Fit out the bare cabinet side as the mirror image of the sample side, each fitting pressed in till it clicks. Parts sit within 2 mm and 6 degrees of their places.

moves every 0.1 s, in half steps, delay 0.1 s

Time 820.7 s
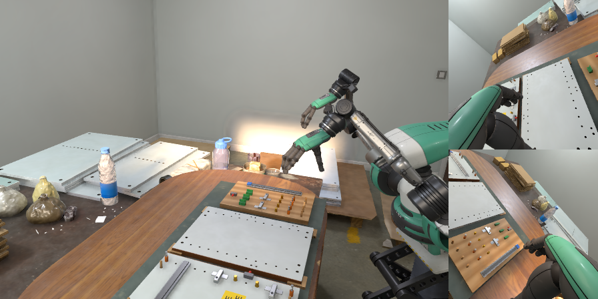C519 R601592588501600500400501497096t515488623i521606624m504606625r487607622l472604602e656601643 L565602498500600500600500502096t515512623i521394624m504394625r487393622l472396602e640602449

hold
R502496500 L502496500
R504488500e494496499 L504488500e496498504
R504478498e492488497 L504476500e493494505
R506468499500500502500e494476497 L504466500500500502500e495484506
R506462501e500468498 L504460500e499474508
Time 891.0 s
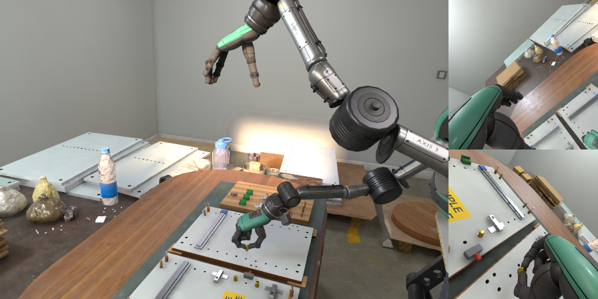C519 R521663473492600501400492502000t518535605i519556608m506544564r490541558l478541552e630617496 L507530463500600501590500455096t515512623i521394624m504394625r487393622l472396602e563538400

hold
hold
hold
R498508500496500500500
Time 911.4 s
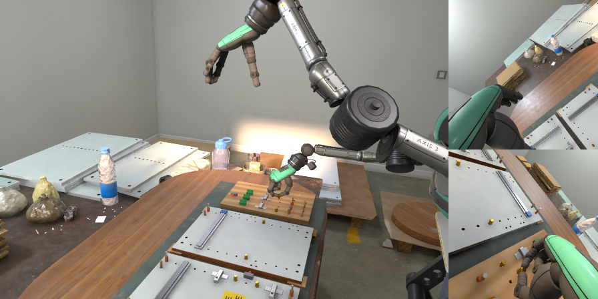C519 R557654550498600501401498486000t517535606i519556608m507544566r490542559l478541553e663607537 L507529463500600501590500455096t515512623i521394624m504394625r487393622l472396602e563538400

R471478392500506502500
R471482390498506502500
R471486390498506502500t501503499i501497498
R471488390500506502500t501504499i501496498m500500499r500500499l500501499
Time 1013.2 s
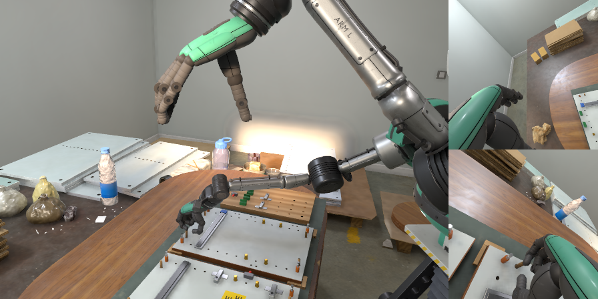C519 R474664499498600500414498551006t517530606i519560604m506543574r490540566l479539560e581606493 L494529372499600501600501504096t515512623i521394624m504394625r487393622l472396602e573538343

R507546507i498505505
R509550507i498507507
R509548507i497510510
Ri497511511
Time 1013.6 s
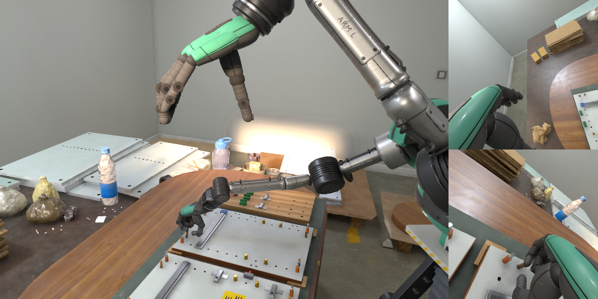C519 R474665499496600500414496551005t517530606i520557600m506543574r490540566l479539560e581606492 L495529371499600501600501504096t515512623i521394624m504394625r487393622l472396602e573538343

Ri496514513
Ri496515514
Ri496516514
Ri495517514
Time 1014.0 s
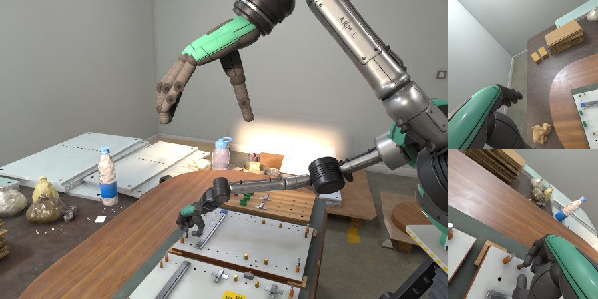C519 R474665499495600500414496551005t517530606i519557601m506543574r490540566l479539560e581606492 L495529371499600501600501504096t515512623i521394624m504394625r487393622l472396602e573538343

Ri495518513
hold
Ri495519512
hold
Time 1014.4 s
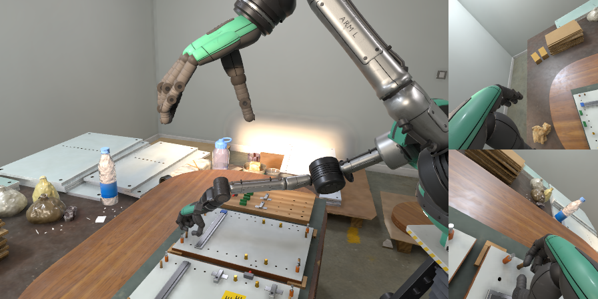C519 R474665499495600500414496551006t517530606i519559603m506543574r490540566l479539560e581606492 L495529371499600501600501504096t515512623i521394624m504394625r487393622l472396602e573538343

Ri495519512
hold
Ri497514509
R511544507i497513509
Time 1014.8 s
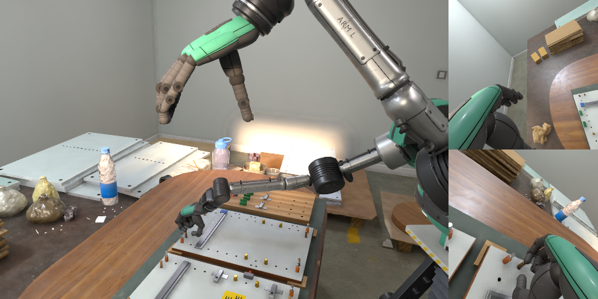C519 R474665499495600500414496551009t517530606i518565606m506543574r490540566l479539560e581607492 L494529371499600501600501504096t515512623i521394624m504394625r487393622l472396602e573538343

Ri497512509
Ri497511509
Ri497510509
hold
R509532507i497510509
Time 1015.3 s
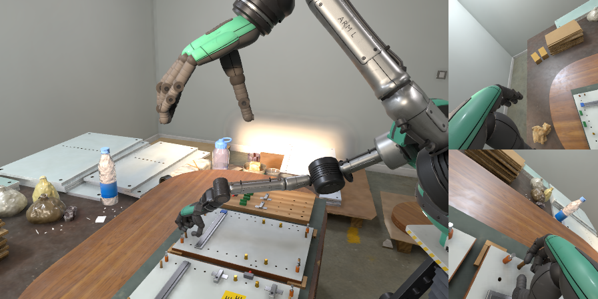C519 R474665499495600500414496551009t517530606i518565606m506543574r490540566l479539560e581606492 L494529371499600501600501504096t515512623i521394624m504394625r487393622l472396602e573538343

R506516505i497509509
R502504502499502492500
R498498502i498508507
R498496502
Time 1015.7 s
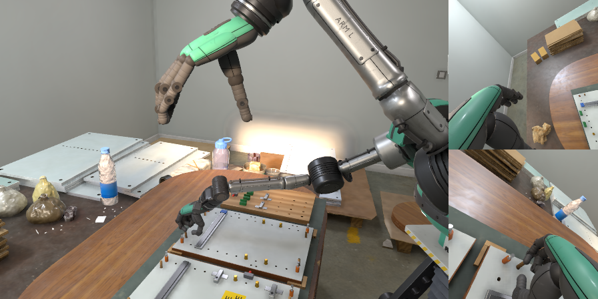C519 R474664499497600500414498552009t517530606i517566610m506543574r490540566l479539560e581606492 L494529372499600501600501504096t515512623i521394624m504394625r487393622l472396602e573538343

R500494502i498506503
R500488502i499505501
R500476502i501496496
R500458500i502493495
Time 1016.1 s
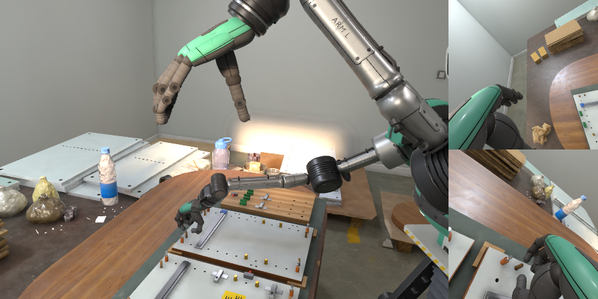C519 R474661499499600500414499552012t517530606i516571613m506543574r490540566l479539560e580605493 L493529372500600501600500504096t515512623i521394624m504394625r487393622l472396602e573538343

R500442500i501493495
R500438500
R500444502i500498499
R500464500
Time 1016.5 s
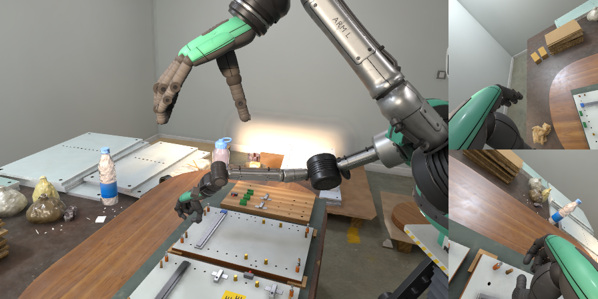C519 R474650499499600500414499552008t517530606i518564608m506543574r490540566l479539560e580604495 L493529372500600501600500504096t515512623i521394624m504394625r487393622l472396602e573538343

hold
hold
hold
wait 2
B499496498
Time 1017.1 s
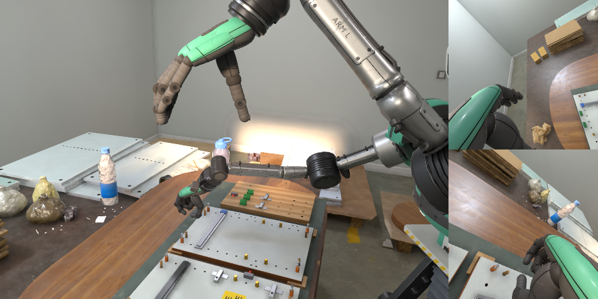C519 R474648499499600500414499552008t517530606i518564608m506543574r490540566l479539560e580604496 L493529372500600501600500504096t515512623i521394624m504394625r487393622l472396602e573538343

B497489494
B494480488
B491471482
B489463478
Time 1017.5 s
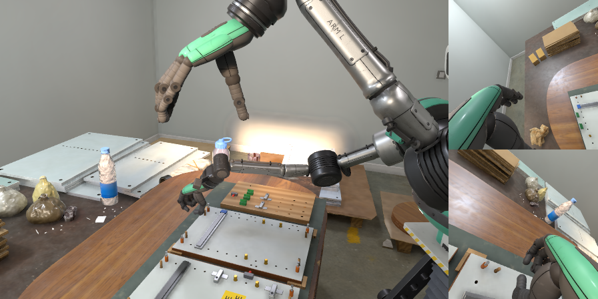C519 R478648510499600500416499554008t517530606i518564608m506543574r490540566l479539560e585604504 L493530382500600501600500501096t515512623i521394624m504394625r487393622l472396602e573538352

B487457474
B486453472
B485451471
B486451471
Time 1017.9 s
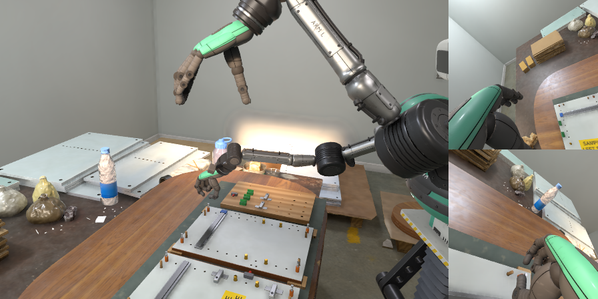C519 R491648542499600500420499560008t517530606i518564608m506543574r490540566l479539560e597604527 L497529413500600501600500493096t515512623i521394624m504394625r487393622l472396602e573538376

B486454472
B487458474
R500498498 B488463478
B491470482
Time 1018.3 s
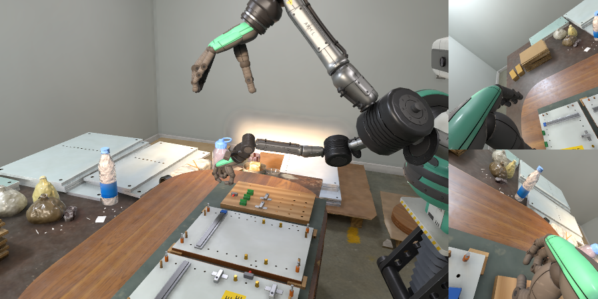C519 R506648570499600499425500566008t517530606i518564608m506543574r490540566l479539560e610604547 L503529442500600500599500486096t515512623i521394624m504394625r487393622l472396602e576538398

B494478487
B497488492
hold
hold
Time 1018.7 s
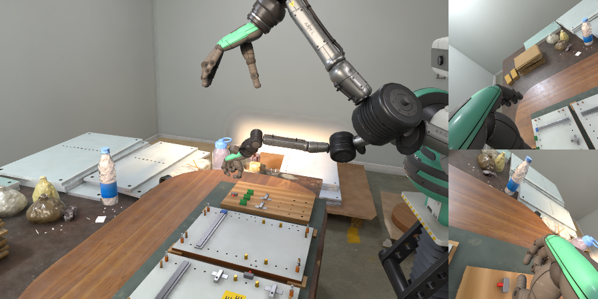C519 R512648580499600499427500568008t517530606i518564608m506543574r490540566l479539560e615604554 L505529452500600500599501483096t515512623i521394624m504394625r487393622l472396602e577538406

hold
hold
hold
hold
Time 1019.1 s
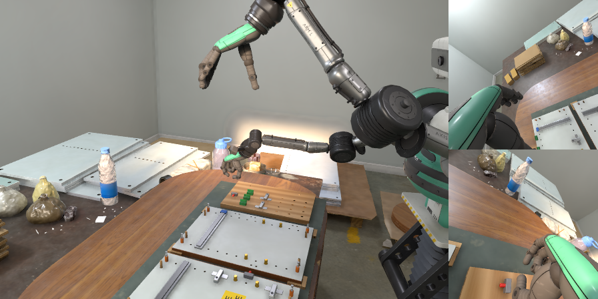C519 R511648579499600500427499568008t517530606i518564608m506543574r490540566l479539560e615604554 L504530450500600501599500483096t515512623i521394624m504394625r487393622l472396602e577538406

hold
hold
hold
hold
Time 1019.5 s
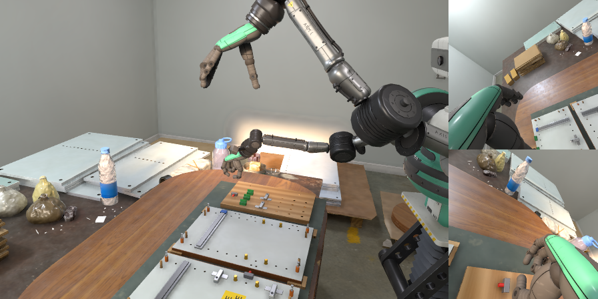C519 R511648579499600500427499568008t517530606i518564608m506543574r490540566l479539560e615604554 L505530451500600501599500483096t515512623i521394624m504394625r487393622l472396602e577538406

hold
Rt501497505i499504506
Rt501486514i498516515
Rt502470518i497531516
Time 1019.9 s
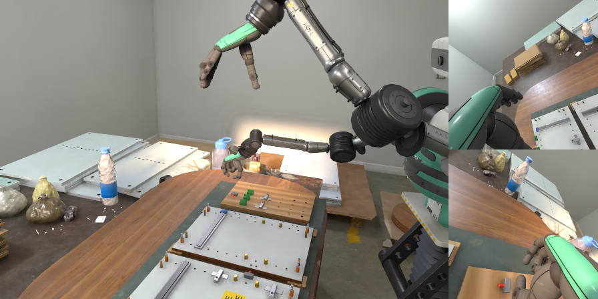C519 R511648579499600500427499568016t518526612i516570616m506543574r490540566l479539560e615604554 L505529451500600501599500483096t515512623i521394624m504394625r487393622l472396602e577538406

Rt498465512i499535508
Rt498472502
Rt497485498
hold
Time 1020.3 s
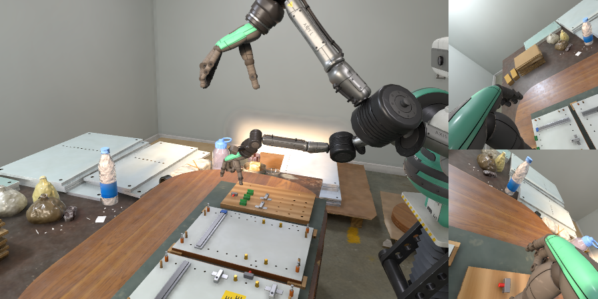C519 R511648579499600500427499568069t516490623i515604624m506543574r490540566l479539560e615604554 L505529451500600501599500483096t515512623i521394624m504394625r487393622l472396602e577538406

hold
hold
R504500500500498500500t500503501i500497501
R508500501500496500500t500508502i500492501
R516502504500494500500t500511502i500488501
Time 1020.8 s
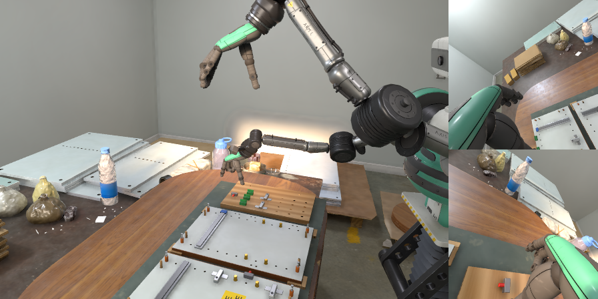C519 R512648579499600500426499567069t515489623i515602625m506543574r490540566l479539560e616604555 L505529451500600501599500483096t515512623i521394624m504394625r487393622l472396602e577538406

R522502504500490500500t500511501i500489500
R531502507500486500500t500510500i500490500
R539502510500484500500t500509499i500490499
R545504511498480500500t500509500i500489500
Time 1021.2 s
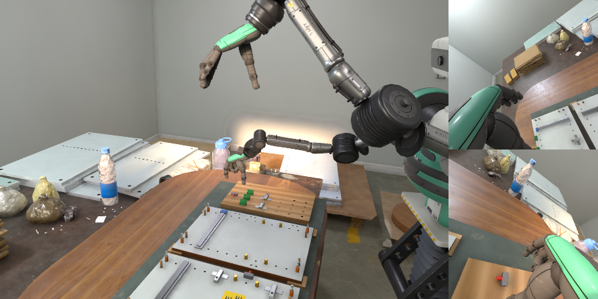C519 R517648580499600500421499561047t516503625i515587626m506543574r490540566l479539560e623607559 L505530451500600501599500483096t515512623i521394624m504394625r487393622l472396602e577538406

R547508511498478500500t500510500i500489500
R547512511500478500500t500511500i500495500
R545520509500478500500t500509500i500495500
R539526508498480500500t500498500
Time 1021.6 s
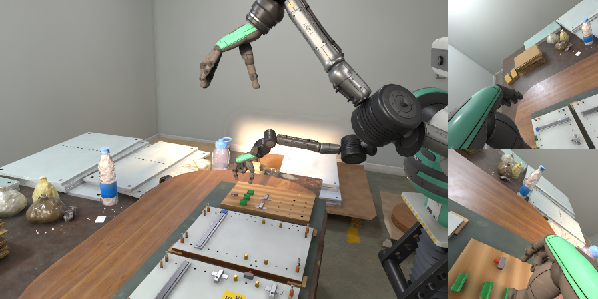C519 R525650582499600500414499551031t516514625i515576626m506543574r490540566l479539560e631609564 L505529451500600501599500483096t515512623i521394624m504394625r487393622l472396602e577538406

R531530507498482500500t500502499i501491499m500500498r500500498l500500498
R520528504500486500500t500503500i500499500m500501500r500500501l500499500
R512526503500488500500t500504499i500498499m500501500r499500500l500499500
R504518500t500508499i500496499m500500498r500500498l500500499
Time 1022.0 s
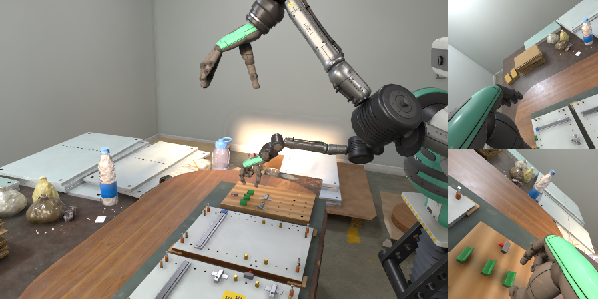C519 R531656583499600500408499538024t516518624i516571625m506544573r490540565l479539559e639610567 L505529451500600501599500483096t515512623i521394624m504394625r487393622l472396602e577538406

R502512500500496500500t499502500i499502500m500500501r500500501l500501500
R500506500500498500500r500500501
R500502500m500500502
Rt500499500l500500501
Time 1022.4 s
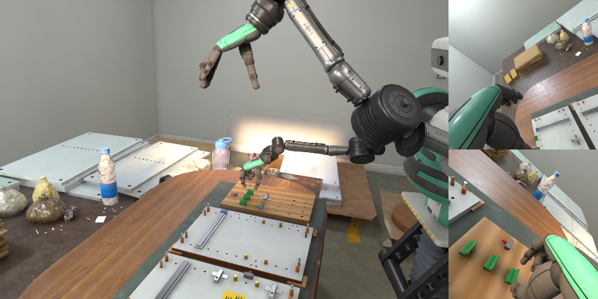C519 R532658584499600500407499536021t515521624i515572625m506544574r490540566l479539559e640611567 L505529451500600501599500483096t515512623i521394624m504394625r487393622l472396602e577538406

hold
hold
R502508496
R503516494
R502524496
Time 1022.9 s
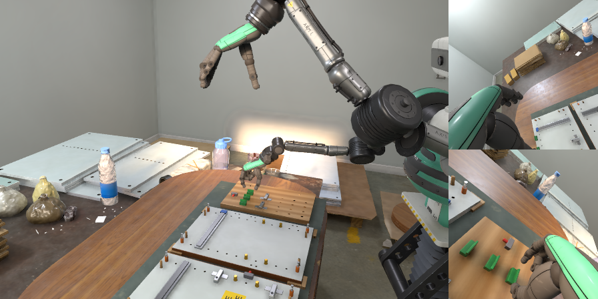C519 R532659583499600500407499536023t515520624i515573625m506544575r490540566l478539560e640611567 L505529451500600501599500483096t515512623i521394624m504394625r487393622l472396602e577538406

R502524498
R502522498
R500516500
R500508500
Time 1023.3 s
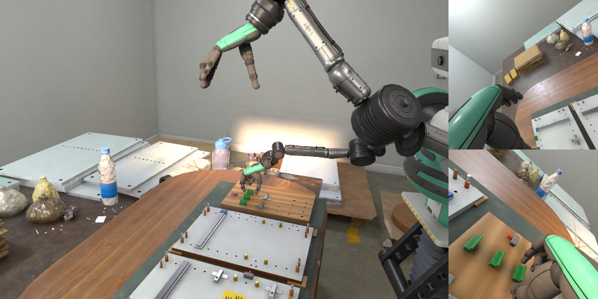C519 R532664583499600500407499536023t515520624i515573625m506544575r490540566l478539560e640612566 L505529451500600501599500483096t515512623i521394624m504394625r487393622l472396602e577538406

R500502500
hold
Rt500503500i500498500
Rt500505500i500496500
Ri500496500
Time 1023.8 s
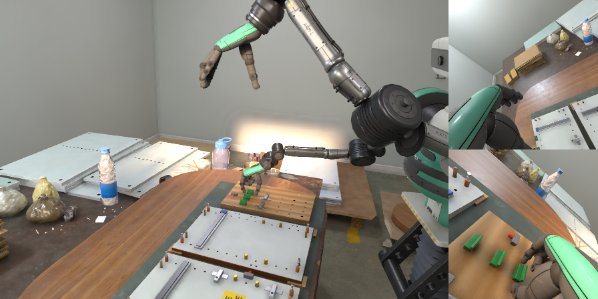C519 R532665583499600500407499536020t515523624i515572625m506544574r490540566l478539560e640612566 L505529451500600501599500483096t515512623i521394624m504394625r487393622l472396602e577538406

Rt500504500i500496500
Rt500504500i500496500
Ri500496500
Rt500504500i500496500
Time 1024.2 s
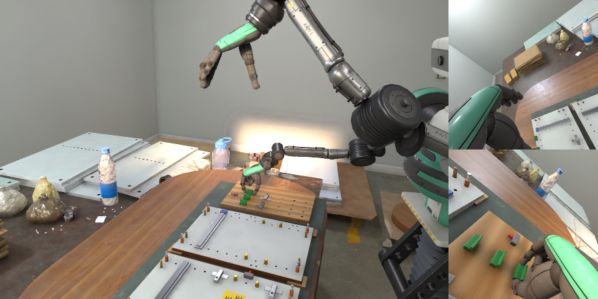C519 R532665583499600500407499536014t515527624i515568625m506544574r490540566l478539560e640612566 L505529451500600501599500483096t515512623i521394624m504394625r487393622l472396602e577538406

Rt500503499i500497499m500500499
Rt501507498i501493498m500500497r500500498l501500498
Rt501510497i502489497r500500497
Rm500500497l501500497
Rt500510497m500500497r500500497
Rm500500497r500500497l501500498
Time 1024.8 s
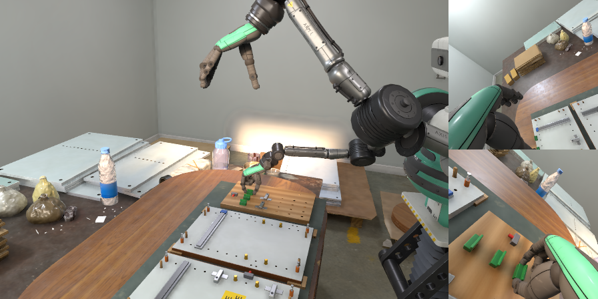C519 R532665583499600500407499536012t515528624i516566625m506544570r490540563l479539557e640612566 L505529451500600501599500483096t515512623i521394624m504394625r487393622l472396602e577538406

Rt501510498m500500497r500500497l500500498
hold
Rm500500497r500500497l500500498
R500492500
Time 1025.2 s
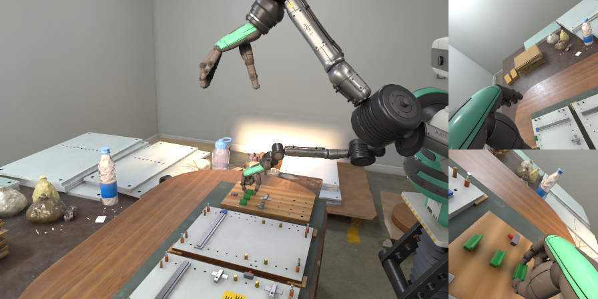C519 R532665583499600500407499536012t515528624i516566625m506544567r490540560l479539554e640612566 L505529451500600501599500483096t515512623i521394624m504394625r487393622l472396602e577538406

R500482500m500500497r500501497l500501498
R500462500
R500442500m500501498l500501498
R492430481
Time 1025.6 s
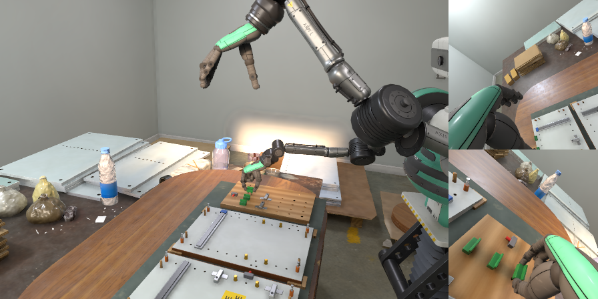C519 R532658583499600500407499536012t515528624i516566625m506544564r490541557l478540552e640611567 L505529451500600501599500483096t515512623i521394624m504394625r487393622l472396602e577538406

R481432450m500501499r499501499l500501499
R470448420502498500500
R464466404
R461484397r500502499
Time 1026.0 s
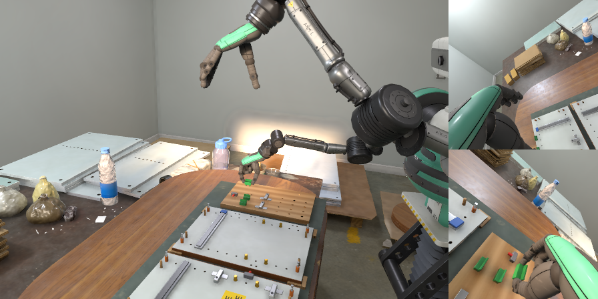C519 R528648572499600501406498535012t515528624i516566625m506545563r490541556l478541551e637610566 L505529451500600501599500483096t515512623i521394624m504394625r487393622l472396602e577538406

R461496395e454508461
R463510398
R464522400
R471538416
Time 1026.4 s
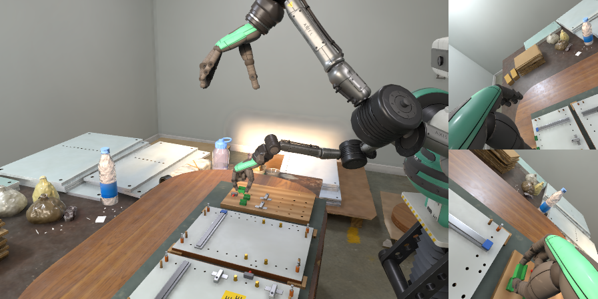C519 R519649549499600500406499535012t515528624i516566625m506545563r490543556l478541551e626613556 L505529451500600501599500483096t515512623i521394624m504394625r487393622l472396602e577538406

R482552444
R491554473
R499544490502500500500
R500526498
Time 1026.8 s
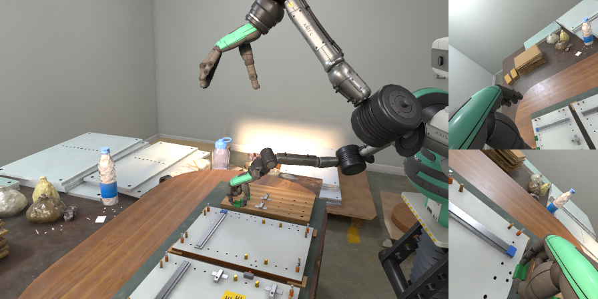C519 R517658541499600500406499535012t515528624i516566625m506545563r490543556l478541551e623615550 L505530451500600501599500483096t515512623i521394624m504394625r487393622l472396602e577538406

hold
hold
hold
R502506502496502502500t502510497
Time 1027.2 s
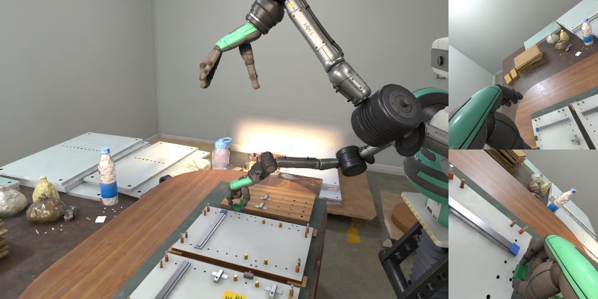C519 R517660541499600501406499535012t515528624i516566625m506545563r490543556l478541551e623616549 L505529451500600501599500483096t515512623i521394624m504394625r487393622l472396602e577538406

R504514502494504503500
R504514502
R502508500
R500506500
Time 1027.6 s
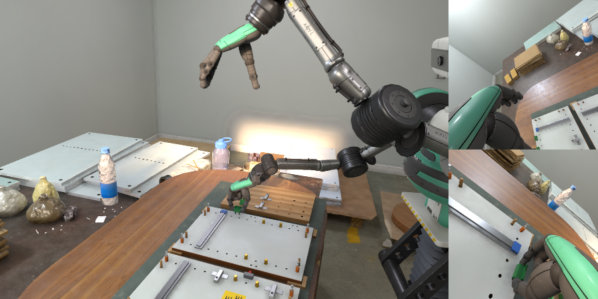C519 R517663541497600498407498537012t516528624i516566625m506545563r490543556l478541551e625617549 L505529451500600501599500483096t515512623i521394624m504394625r487393622l472396602e577538406

R500508500
R500510500
R500508500
R502506498
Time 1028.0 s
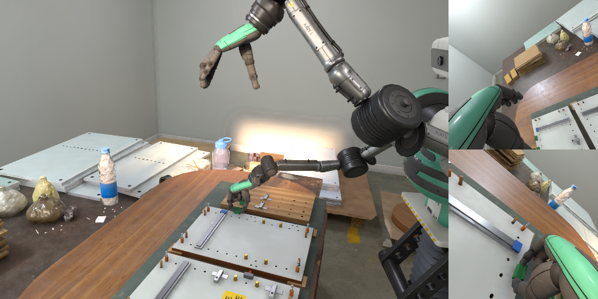C519 R517664541498600499407498537012t516528624i516566625m506545563r490543556l478541551e625617549 L505529451500600501599500483096t515512623i521394624m504394625r487393622l472396602e577538406

hold
hold
R500498500
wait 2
Rt501507498i501492498
Rt500502500i500497500
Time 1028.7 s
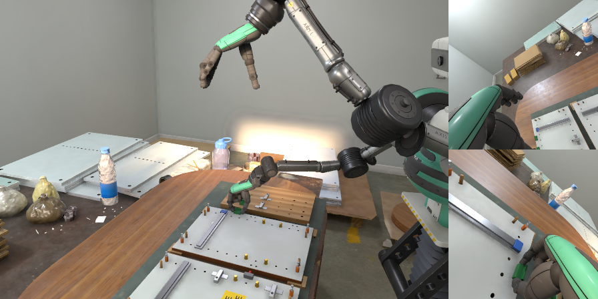C519 R517665541498600499407498537012t516528624i516567625m506545563r490543556l478541551e625617549 L505529451500600501599500483096t515512623i521394624m504394625r487393622l472396602e577538406

Rt500499500i500501500
Rt500499500i500501500
Rt500498500i500502500
Rt500498500i500502500
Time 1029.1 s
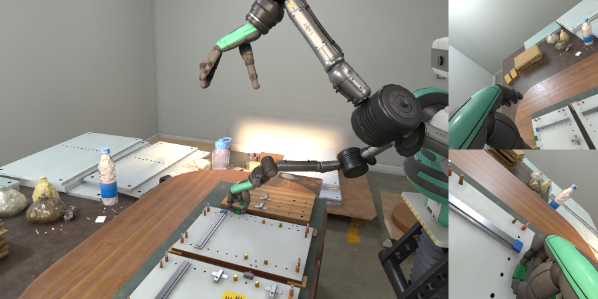C519 R517665541498600498407498537015t516526624i516568625m506545563r490543556l478541551e625617549 L505529451500600501599500483096t515512623i521394624m504394625r487393622l472396602e577538406

R500500500t500497500i500504500
Rt500496500m500499504r500499502l500499502
Rt500496500m500498507r500498506l500499503
Rm500498508r500499505l501497504
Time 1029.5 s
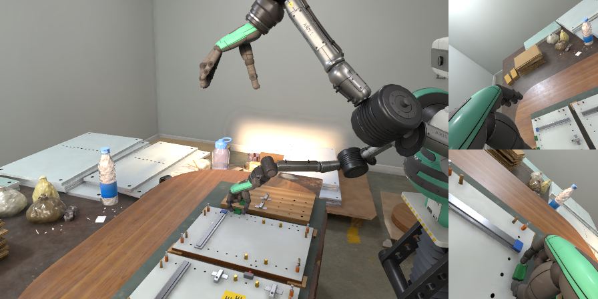C519 R517665541498600498407498537021t516522624i516572625m506544567r490542558l478541553e625617549 L505529451500600501599500483096t515512623i521394624m504394625r487393622l472396602e577538406

R500498500t499498500i499501500m500500506r500499503l501499505
R500488500m500500504r500498504
R500478500l500501503
R500468500r500499503l500500502
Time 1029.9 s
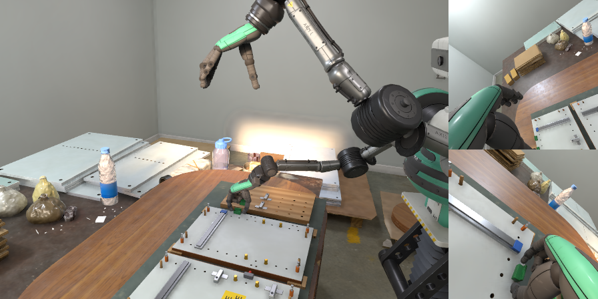C519 R517663541497600498407498537022t515521624i515573625m506543573r490539564l478540558e625617549 L505529451500600501599500483096t515512623i521394624m504394625r487393622l472396602e577538406

R504470500498500502500
R515484495489498509500m500501501r500501501
R529502491478498516500r500501501l501500501
R535512490474498519500
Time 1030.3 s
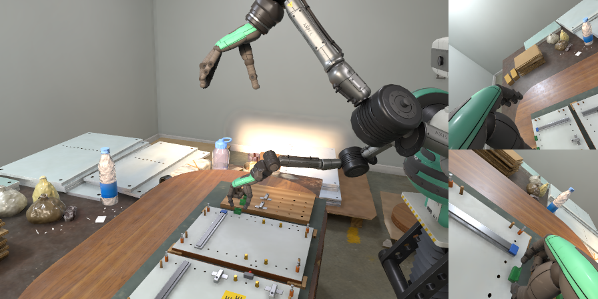C519 R519659540492599491407496536023t515521624i515573625m506544574r490540565l478539559e630618552 L504530451500600501599500483096t515512623i521394624m504394625r487393622l472396602e577538406

R531510491476498518500
R521512494485498510500
R508510497
R500512500
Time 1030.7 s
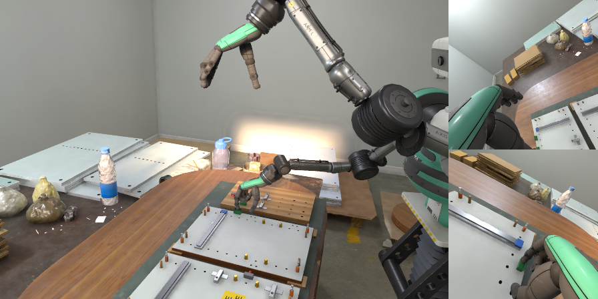C519 R524661538484597480407492536023t515521624i515573625m506544574r490540566l479539560e638621554 L505529451500600501599500483096t515512623i521394624m504394625r487393622l472396602e577538406

R502516500
R504518500
R506522501
R508528501
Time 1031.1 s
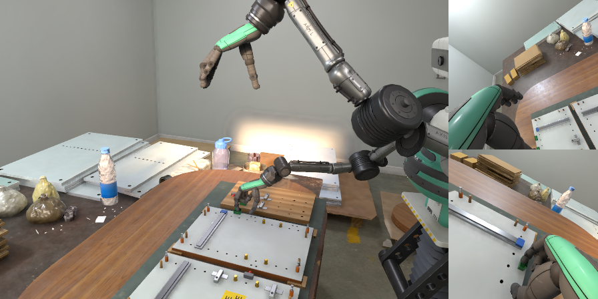C519 R523662538483596480407491536023t515521624i515574625m506544574r490540566l479539560e638622554 L505529451500600501599500483096t515512623i521394624m504394625r487393622l472396602e577538406

R508534501
R506538503
R506540503i500498500
hold
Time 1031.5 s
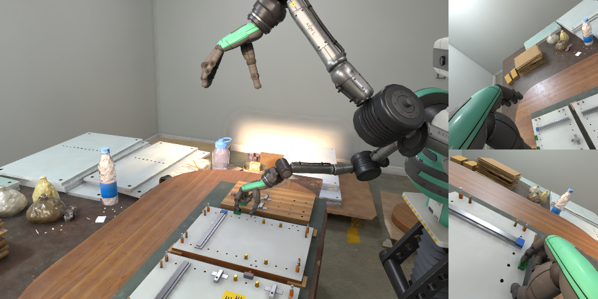C519 R524663538480596481407488536023t515521624i515574625m506544574r490540566l479539560e639622554 L505529450499600501599501483096t515512623i521394624m504394625r487393622l472396602e577538406

Ri499498501
hold
hold
R504524500
R502512500e491492505
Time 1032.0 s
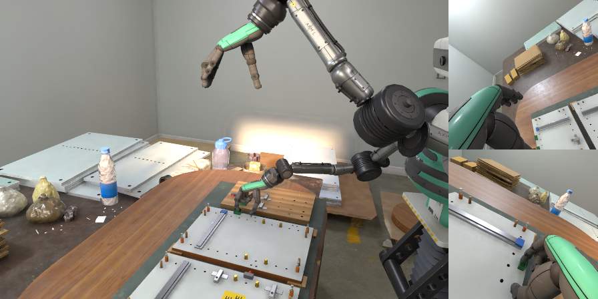C519 R524663538480596481407488536024t515520624i515575625m506544574r490540566l479539560e639622554 L505529450499600501599501483096t515512623i521394624m504394625r487393622l472396602e577538406

R498502500i499497500
R498494502i499496500
R498490502
R500486500
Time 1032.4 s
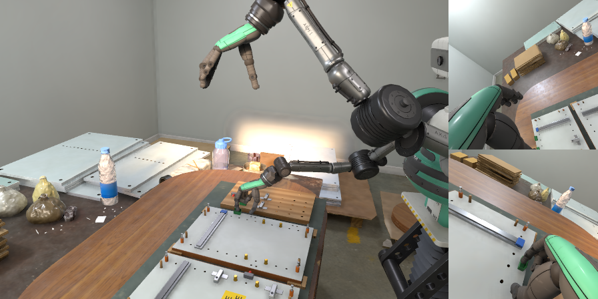C519 R523662538484597480407492536022t515520624i515572626m506544574r490540566l479539560e638621555 L504530451500600501599500483096t515512623i521394624m504394625r487393622l472396602e577538406

R502480500
R502472504
R502460520504500496500i500501500
R502452540509500493500i501502500
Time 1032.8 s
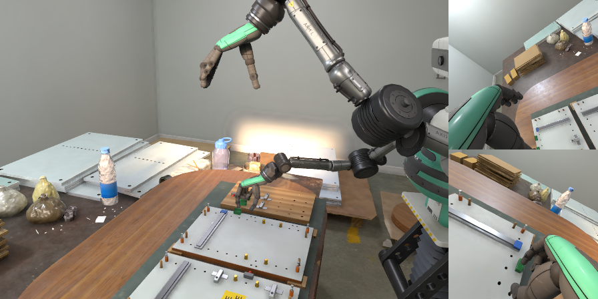C519 R524657540485597481407492536022t515520624i514571626m506544574r490540566l479539560e637620556 L505529451500600501599500483096t515512623i521394624m504394625r487393622l472396602e577538406

R505456569513500491500
R510472594515500488500
R513492606515500488500
R513510604515500488500
